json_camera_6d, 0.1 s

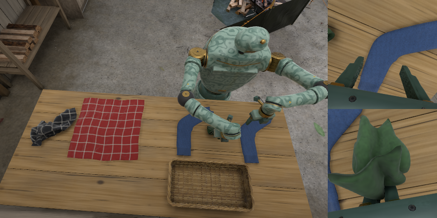R 326 155 1092, 0 24 97, 100 6 -2, 8. L 522 77 1076, -2 48 88, 100 -8 6, 69. Base. Camera 1900, 1 -48 -88
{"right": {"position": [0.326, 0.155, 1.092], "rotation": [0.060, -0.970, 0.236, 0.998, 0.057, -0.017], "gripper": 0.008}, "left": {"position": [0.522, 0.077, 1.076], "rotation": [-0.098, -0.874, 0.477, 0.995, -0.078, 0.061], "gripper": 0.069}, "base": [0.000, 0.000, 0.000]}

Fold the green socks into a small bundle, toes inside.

{"right": {"position": [0.325, 0.165, 1.085], "rotation": [0.061, -0.945, 0.322, 0.998, 0.060, -0.012], "gripper": 0.006}, "left": {"position": [0.522, 0.077, 1.076], "rotation": [-0.098, -0.874, 0.477, 0.995, -0.078, 0.061], "gripper": 0.069}, "base": [0.000, 0.000, 0.000]}
